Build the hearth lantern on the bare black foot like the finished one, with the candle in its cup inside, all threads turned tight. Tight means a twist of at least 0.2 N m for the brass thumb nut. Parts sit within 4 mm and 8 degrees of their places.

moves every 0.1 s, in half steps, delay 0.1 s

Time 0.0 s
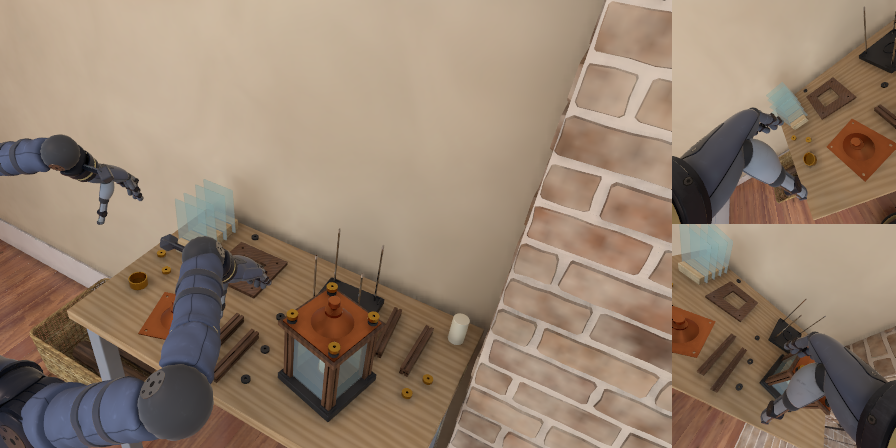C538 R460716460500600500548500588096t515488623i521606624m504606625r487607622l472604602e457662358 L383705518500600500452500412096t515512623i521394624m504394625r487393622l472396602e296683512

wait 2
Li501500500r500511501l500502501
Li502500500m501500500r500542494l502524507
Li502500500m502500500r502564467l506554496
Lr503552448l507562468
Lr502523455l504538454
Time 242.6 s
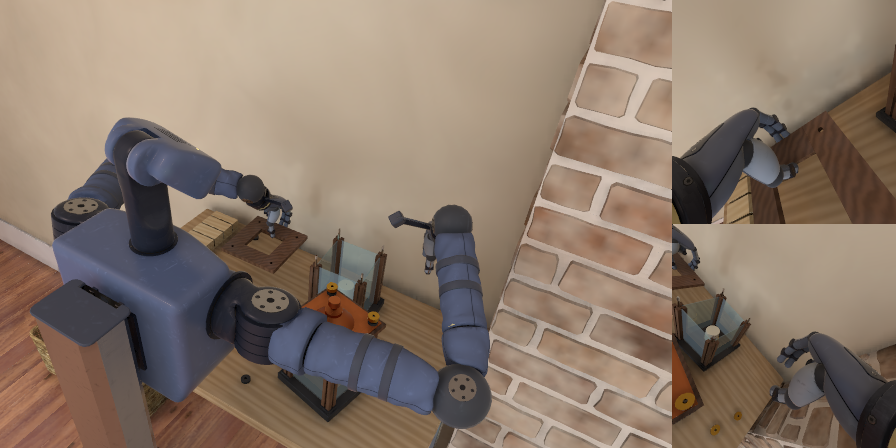C538 R563700480501600505519495598038t515521624i524573626m506574626r490540566l479539559e558680378 L476749568501600502452502412039t515481624i523426625m506426625r490458557l479462554e383690549

L557414470e560458502
L559414471e556458499
Re500496500 L559416471497500500500e561458495
L562428466e567460490
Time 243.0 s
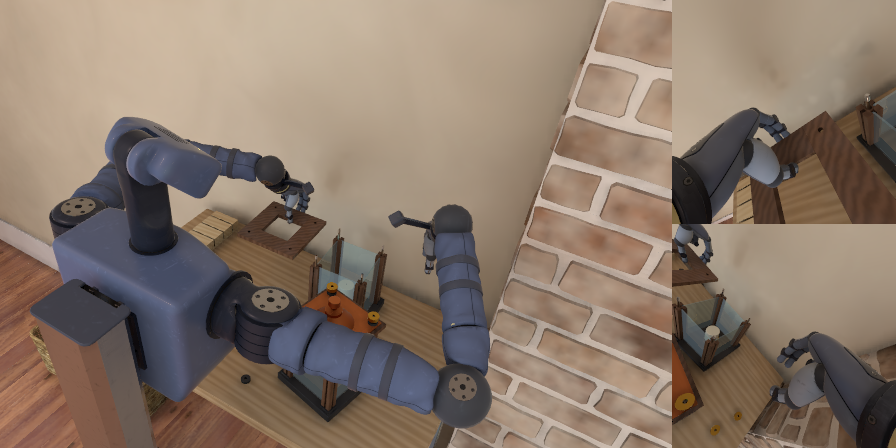C538 R563700480501600505519494598038t515521624i524573626m506574626r490540566l479539559e558680378 L487733562501600501453501412039t515481624i523426625m506426625r490458557l479462554e392684549

Re500506503 L567444463
L579458461499498502500
L587478457
L593492452
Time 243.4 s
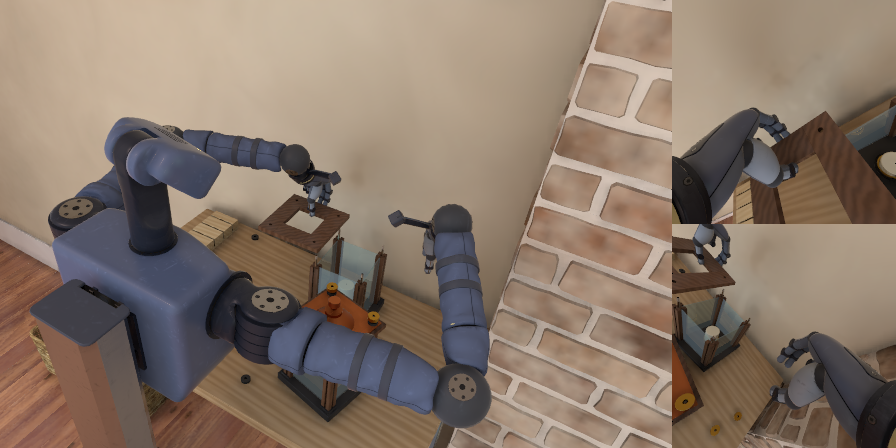C538 R563700480501600505519495598038t515521624i524573626m506574626r490540566l479539559e558680379 L503722554500600500453500412039t515481624i523426625m506426625r490458557l479462554e408676546

L593498452
L589504454
L580508459
L561516468498500499500e558506458
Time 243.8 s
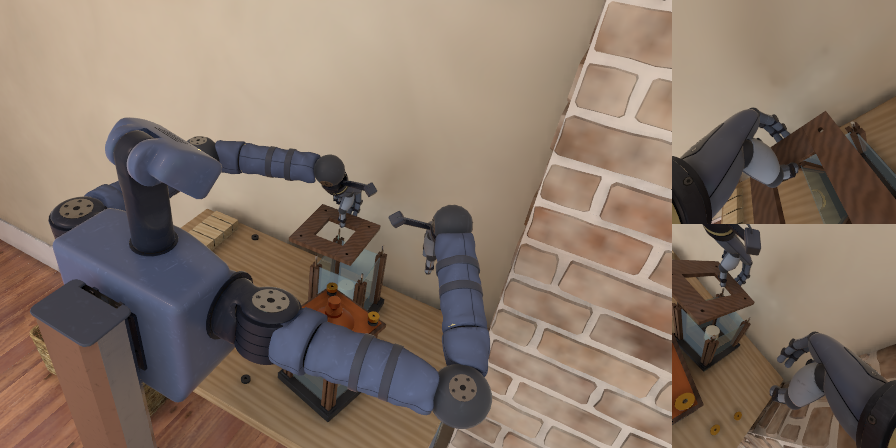C538 R563700480501600505519495598038t515521624i524573626m506574626r490540566l479539559e558680378 L523722544499600500454499411039t515481624i523426625m506426625r490458557l479462554e429677536

L541524478e540508470
L520522490
L505518496
L498510499500500500500
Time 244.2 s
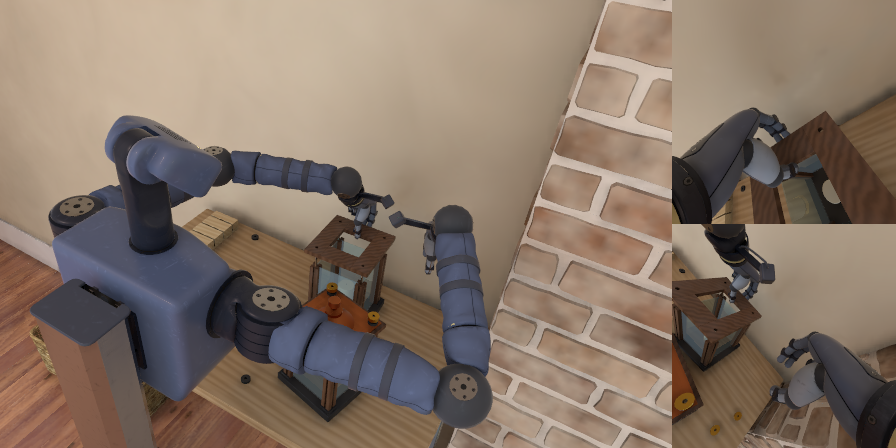C538 R563700480501600505519494598038t515521624i524573626m506574626r490540566l479539559e558679378 L531728540500600499454499411039t515481624i523426625m506426625r490458557l479462554e439679529

hold
hold
hold
hold
hold
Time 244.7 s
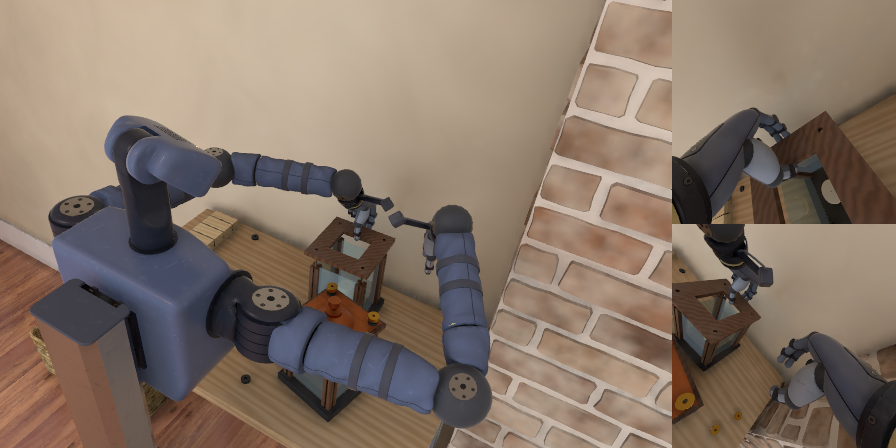C538 R563700480501600505519495598038t515521624i524573626m506574626r490540566l479539559e558679378 L531728540500600499454499411039t515481624i523426625m506426625r490458557l479462554e439680529

hold
L500500500
L500502500500498500500
hold
L498502499499498502500
L498504499
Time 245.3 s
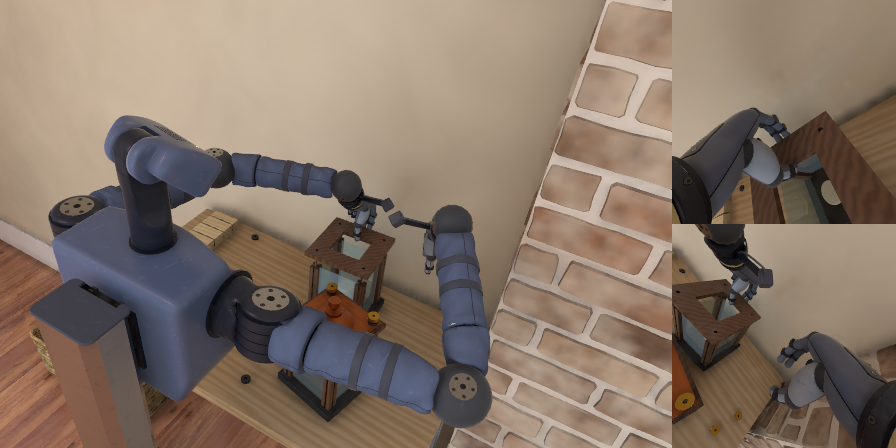C538 R563700480501600505519495598038t515521624i524573626m506574626r490540566l479539559e558679378 L531729540500600500454500411039t515481624i523426625m506426625r490458557l479462554e439680529

L500506500
L499508502
L497512500
L498518499
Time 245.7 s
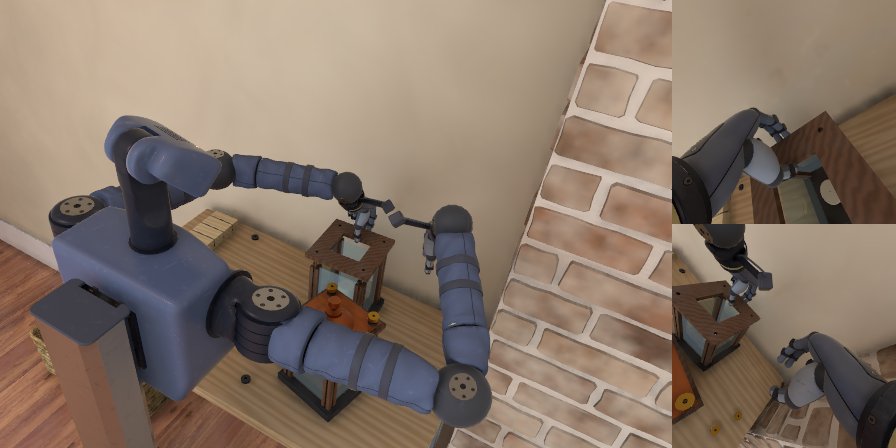C538 R563700480501600505519495598038t515521624i524573626m506574626r490540566l479539559e558679378 L531731540499600499455499411039t515481624i523426625m506426625r490458557l479462554e439681529

L500524500
L500528500
L500526500
L498518499
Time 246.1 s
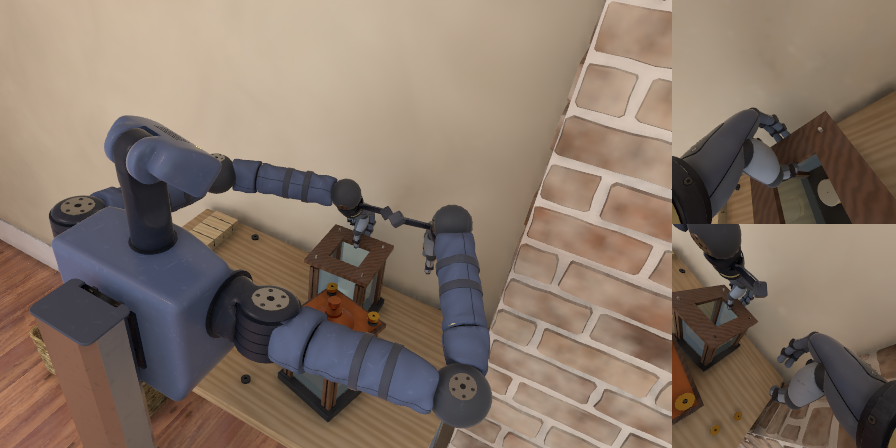C538 R563700480501600505519495598038t515521624i524573626m506574626r490540566l479539559e558679378 L531736540499600499455499411039t515481624i523426625m506426625r490458557l479462554e439684528

L498510499
hold
hold
hold
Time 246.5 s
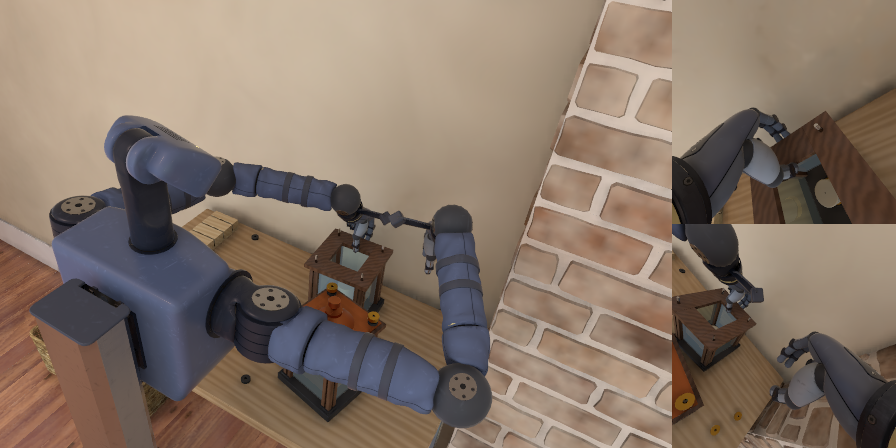C538 R563700480501600505519495598038t515521624i524573626m506574626r490540566l479539559e558679378 L531738540499600499455499411040t515481624i523426625m506426625r490458557l479462554e439685528

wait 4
L499500502t501479496i499511498m500510498l500501500
Lt499500500i500501500m500501500l500500501
L498500499t500501500i500498500m500499500l500499500
Lt500502500i500497500m500497500l501499500
Lt500502500i500496500m500496500l501500500
Lt500508499i500492500m500492500r500500502l501500502
